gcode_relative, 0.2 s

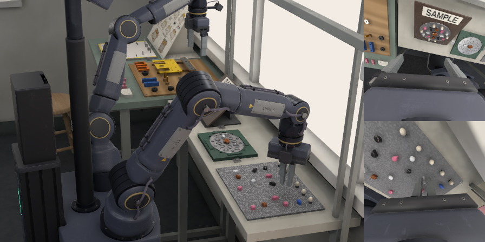R 506 -282 40, 0 0 -100, 66 -75 0, 11. L 491 351 259, 0 0 -100, 0 -100 0, 110. Base. Camera -297 -1476 857, 34 85 -41, 93 -37 1

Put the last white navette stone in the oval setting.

T1 G91 G1 X-2.3 Y25.7 Z12.3 A0.0 B0.0 C3.1 S0.5
